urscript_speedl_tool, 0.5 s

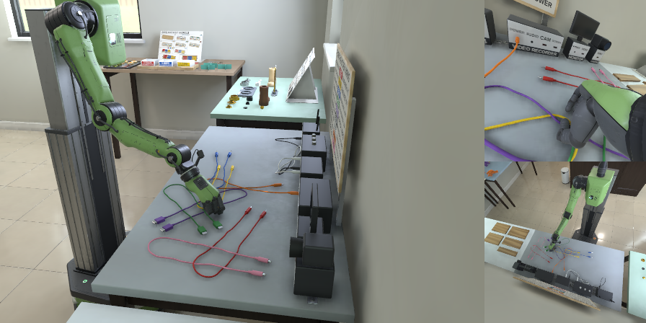R -94 665 1082, 17 98 13, 67 -2 -74, 8, tips 17 31 106, 18 64 108, 6 43 74, -10 40 66. Base. Camera 663, 0 41 91, 100 0 0

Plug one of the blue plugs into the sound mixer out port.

speedl(in_tool([-0.001, 0.000, 0.000, 0.00, 0.00, 0.00]), a=5)
rq_move(244)
set_thumb([0.001, -0.005, 0.000])
set_index([0.001, -0.015, 0.000])
set_middle([0.000, 0.000, 0.000])
set_ring([0.000, 0.000, 0.000])
set_base([0.000, 0.000, 0.000])
